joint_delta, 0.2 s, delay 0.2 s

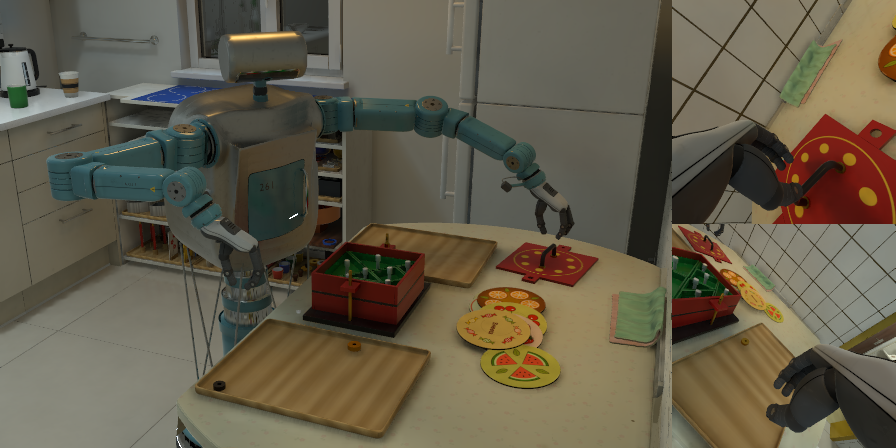R joints 91 92 -78 118 91 -55 1, 453 -391 961, 0 0 -100, 91 42 0, 21, tips 15 29 124, 24 65 125, 6 65 125. L joints 101 49 -117 48 93 -36 10, 664 527 859, -3 14 -99, -99 -14 1, 28, tips 14 -25 124, 24 -68 126, 6 -69 126. Torso joints 246. Base. Camera 1566 -1302 1614, -64 69 -35, 73 68 -1

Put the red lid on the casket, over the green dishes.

R500499500500500499501501t500500500i500500500m500500500 L494499502496502504498501t500500501i500500500m500501500 B500500500
